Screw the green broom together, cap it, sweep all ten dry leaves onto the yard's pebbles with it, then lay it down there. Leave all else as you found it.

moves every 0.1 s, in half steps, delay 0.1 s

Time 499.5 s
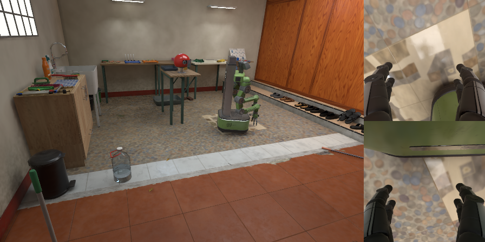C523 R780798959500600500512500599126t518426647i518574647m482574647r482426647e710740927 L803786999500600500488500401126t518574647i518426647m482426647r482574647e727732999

hold
R500498500 L500496500
R500492500e500492500 L500492500e500492500
R500484500e500484500 L500484500e500484500
R500474500e500474500 L500474500e500474500
R500468500e500468500 L500468500e500468500
R500460500e500460500 L500460500e500462500
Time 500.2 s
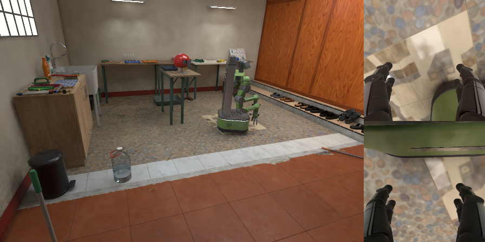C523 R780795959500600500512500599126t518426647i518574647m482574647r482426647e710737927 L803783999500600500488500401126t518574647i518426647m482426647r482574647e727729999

R498454499e500456500 L500454500e500456500
R498446499e500454500 L500446500e500452500
R500444500e500454500 L498444499e500450500
R500448500e502452501 L500446500e500452500
R500450500e500452500 L500450500e500452500
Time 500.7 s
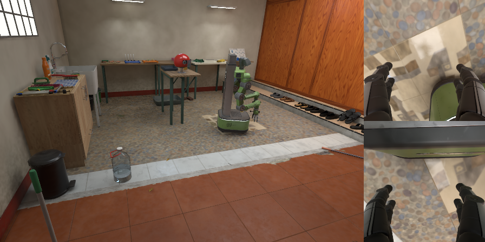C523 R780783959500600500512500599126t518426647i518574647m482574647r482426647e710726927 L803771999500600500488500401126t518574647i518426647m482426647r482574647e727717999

R500454500e500452500 L500452500e500454500
R500454500e500454500 L500454500e500454500
R500454500e500454500 L500454500e500454500
R500454500e500454500 L498454499e498454499
R500454500e500454500 L498452499e498454499
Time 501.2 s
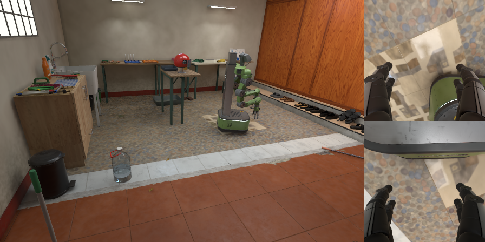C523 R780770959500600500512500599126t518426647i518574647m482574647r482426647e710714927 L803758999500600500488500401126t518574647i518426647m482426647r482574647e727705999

R498456499e498454499 L499454502e500454500
R500454500e500454500 L500454500e500454500
R499452502e500454500 L500452500e500454500
R500452500e500454500 L500454500e500454500
R498454499e498454499 L500454500e500454500
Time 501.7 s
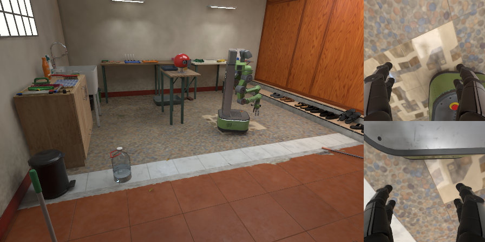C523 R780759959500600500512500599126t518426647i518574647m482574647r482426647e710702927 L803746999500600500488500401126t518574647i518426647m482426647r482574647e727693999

R498452499e500454500 L498452499e500454500
R500454500e500454500 L500452500e500454500
R500454500e500454500 L500454500e500454500
R500454500e500454500 L500454500e500454500
R500452500e500454500 L498452499e498454499
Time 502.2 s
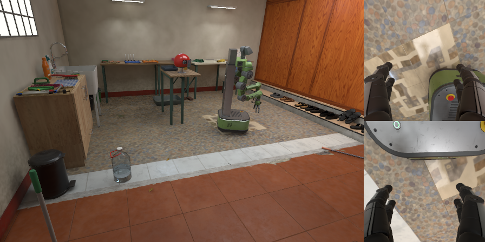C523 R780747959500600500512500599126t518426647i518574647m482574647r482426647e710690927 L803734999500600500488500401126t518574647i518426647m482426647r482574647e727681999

R500454500e500454500 L497454500e498454499
R500456500e500454500 L499454502e500454500
R499454502e500454500 L500454500e500454500
R497452500e500454500 L500452500e500454500
R498452499e500454500 L498454499e500454500
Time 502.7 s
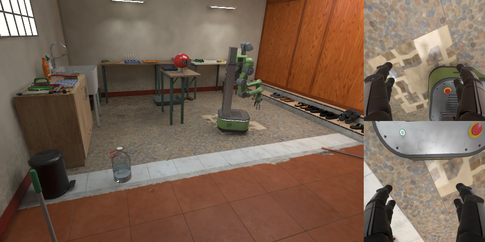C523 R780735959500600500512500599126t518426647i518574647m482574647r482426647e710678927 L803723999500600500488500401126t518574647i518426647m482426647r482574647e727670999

R498454499e500454500 L498454499e500454500
R500454500e500454500 L500454500e500454500
R500454500e500454500 L500452500e500454500
R500456500e500454500 L500456500e500456500
R500462500e500456500 L498460499e498458499
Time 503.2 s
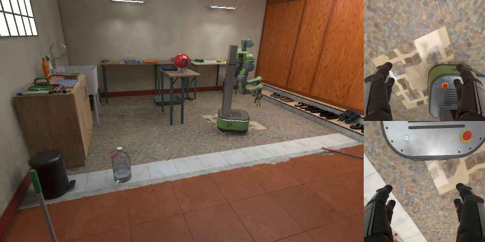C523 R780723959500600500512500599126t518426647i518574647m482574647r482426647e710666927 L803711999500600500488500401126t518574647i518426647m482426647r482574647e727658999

R500468500e498460499 L498468499e498462499
R500476500e500470500 L500476500e498472499
R498484499e498482499 L500484500e500484500
Le500494500
hold
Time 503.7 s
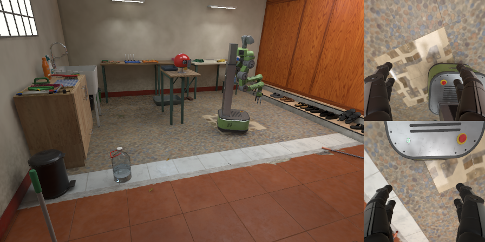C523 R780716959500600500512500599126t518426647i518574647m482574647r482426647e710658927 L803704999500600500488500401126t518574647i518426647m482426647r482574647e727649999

hold
R500496500
R500490500e500494500 L499492502e500492500
R500482500e500486500 L499482502e500484500
R500476500e500476500 L498474499e500474500
R499468502e500468500 L498466499e500468500
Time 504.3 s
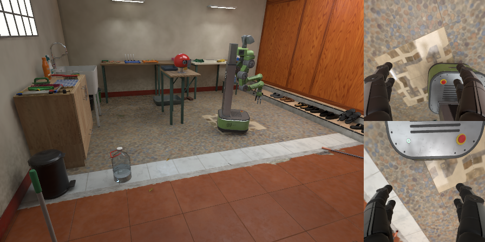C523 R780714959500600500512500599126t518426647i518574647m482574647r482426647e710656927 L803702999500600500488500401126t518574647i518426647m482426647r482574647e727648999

R497460500e500462500 L500460500e500462500
R498454499e500460500 L500454500e500458500
R498448499e500458500 L500448500e500456500
R500448500e502456501 L498448499e500456500
R500452500e500456500 L498452499e500456500
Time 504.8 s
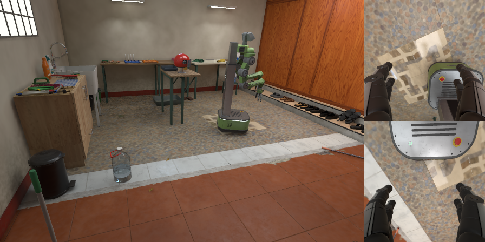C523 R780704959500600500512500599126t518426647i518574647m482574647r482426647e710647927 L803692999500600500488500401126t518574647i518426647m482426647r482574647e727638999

R500456500e500456500 L498456499e500456500
R500458500e500456500 L500456500e500456500
R500456500e500456500 L499456502e500456500
R498456499e500456500 L499456502e500456500
R497454500e500456500 L498454499e500456500
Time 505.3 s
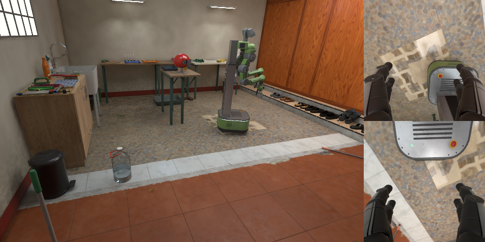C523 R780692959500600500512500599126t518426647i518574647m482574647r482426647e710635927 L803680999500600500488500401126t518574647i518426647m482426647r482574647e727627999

R497456500e500456500 L498454499e500456500
R500458500e500456500 L498456499e500456500
R500456500e500456500 L500456500e500456500
R500456500e500456500 L500456500e500456500
R498452499e500456500 L500454500e500456500
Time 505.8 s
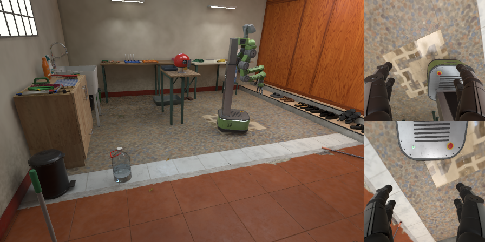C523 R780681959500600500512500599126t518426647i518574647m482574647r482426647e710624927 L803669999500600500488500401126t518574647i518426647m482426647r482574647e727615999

R498454499e500456500 L497454500e500456500
R498456499e500456500 L497456500e500456500
R499456502e500456500 L498454499e500456500
R499456502e500456500 L498456499e500456500
R500454500e500456500 L500454500e500456500
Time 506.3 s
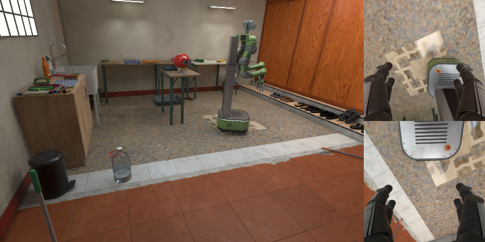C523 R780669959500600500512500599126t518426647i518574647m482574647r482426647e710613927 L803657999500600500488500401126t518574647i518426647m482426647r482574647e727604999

R498456499e500456500 L500456500e500456500
R498456499e500456500 L500456500e500456500
R498456499e500456500 L498454499e500456500
R500456500e500456500 L497456500e498458499
R500458500e500458500 L497458500e500458500
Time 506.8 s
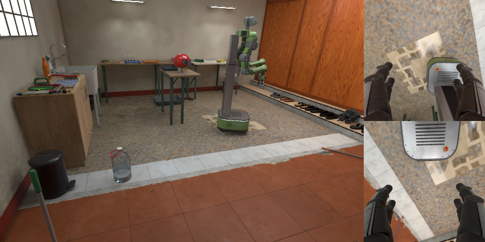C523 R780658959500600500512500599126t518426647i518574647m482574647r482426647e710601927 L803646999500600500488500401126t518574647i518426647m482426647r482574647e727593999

R497458500e500458500 L500458500e500458500
R498456499e500458500 L498456499e500458500
R498454499e500458500 L498456499e500458500
R500456500e500458500 L498456499e500458500
R497458500e500458500 L500456500e500458500
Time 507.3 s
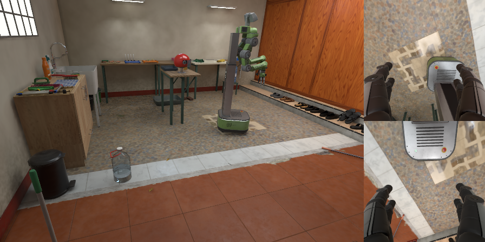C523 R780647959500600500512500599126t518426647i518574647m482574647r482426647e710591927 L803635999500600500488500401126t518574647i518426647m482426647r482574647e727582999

R497460500e500458500 L500458500e500458500
R498460499e500458500 L497460500e500458500
R500462500e500458500 L497462500e498460499
R500466500e500460500 L497468500e498462499
R498474499e498468499 L500474500e500470500
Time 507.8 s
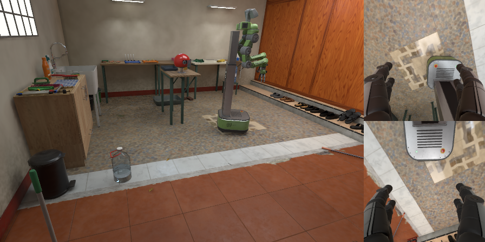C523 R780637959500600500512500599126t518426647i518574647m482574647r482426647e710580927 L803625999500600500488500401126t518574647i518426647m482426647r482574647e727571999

R498484499e498480499 L498484499e500480500
L498492499
L498496499
hold
hold
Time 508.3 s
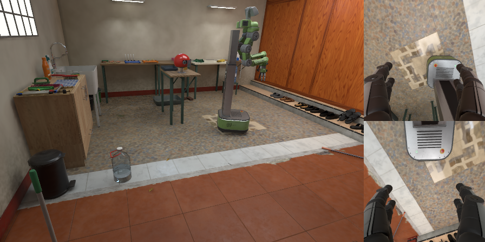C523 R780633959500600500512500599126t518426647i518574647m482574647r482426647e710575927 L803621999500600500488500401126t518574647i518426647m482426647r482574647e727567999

hold
L517502497497506500500t500495500i500505500m500505500r500495500
L538506495492514501500t500489500i500511500m500511500r500489500
L570510491484526501500t500488500i500512500m500512500r500488500
L597510488477538501500t500491500i500511500m500511500r500489500
L617498485471548496500t500494500i500511500m500511500r500489500
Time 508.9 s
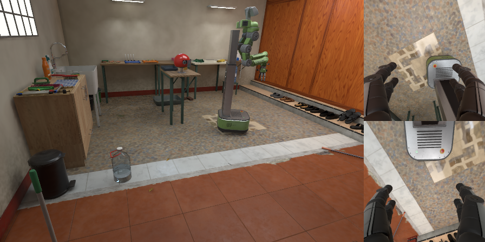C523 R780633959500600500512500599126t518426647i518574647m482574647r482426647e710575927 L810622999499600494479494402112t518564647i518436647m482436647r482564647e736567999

L620482483464554492500t500495500i500511500m500511500r500489500
L613464483462556485500t500495500i500511500m500511500r500489500
L602452482462558478500t500493500i500511500m500511500r500489500
L586444480462556470500t500492500i500511500m500511500r500489500
Re500498500 L568440480461554465500t500492500i500512500m500512500r500488500e562478530
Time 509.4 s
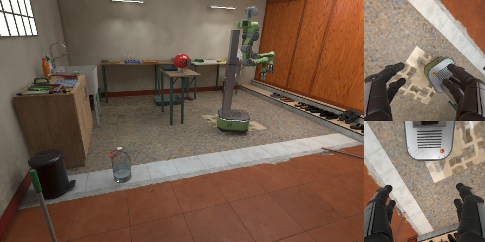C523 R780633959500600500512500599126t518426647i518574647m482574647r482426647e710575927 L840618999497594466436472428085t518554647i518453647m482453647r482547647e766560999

L551442480463552459500t500491500i500511500m500511500r500489500
L538446481467548457500t500491500i500505500m500505500r500495500
L527454483473540456500t500491500i500504500m500504500r500496500
L519458487474534457500t500490500
L514462488479530458500t500494499i500512498m500512498r500488498
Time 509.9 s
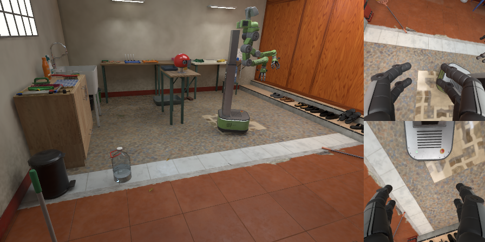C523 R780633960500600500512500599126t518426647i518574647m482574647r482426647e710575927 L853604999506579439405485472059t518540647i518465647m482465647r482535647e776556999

L511462491480528459500t500498500i500501500m500501500r500499500
L510462490481526457500t500499500
L510460493481524457500
L509458494484522457500
L510456497485520455500
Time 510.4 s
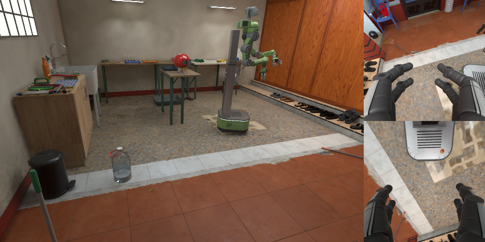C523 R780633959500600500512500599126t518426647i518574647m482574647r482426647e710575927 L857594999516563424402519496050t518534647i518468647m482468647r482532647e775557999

L510456500485518452500
L509454501486518451500
L508452503488516452500
L508452506489514450500
L507454507489512450500
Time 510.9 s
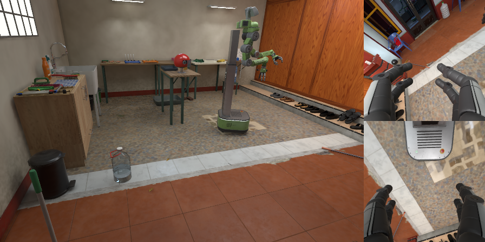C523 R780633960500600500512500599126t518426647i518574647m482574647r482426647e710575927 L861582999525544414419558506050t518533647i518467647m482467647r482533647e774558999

L505454506489510453500
L503464507493506465500
L502476504496502475500
L500486500
hold
